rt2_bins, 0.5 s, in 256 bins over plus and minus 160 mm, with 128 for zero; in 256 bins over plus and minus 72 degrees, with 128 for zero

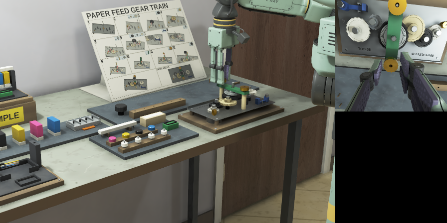R 609 7 109, 0 0 -100, -9 100 0, 31. Base. Camera -505 1156 570, 72 -61 -34, -64 -77 1

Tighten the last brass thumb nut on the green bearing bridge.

0 128 128 128 128 128 100 255 128 128 128
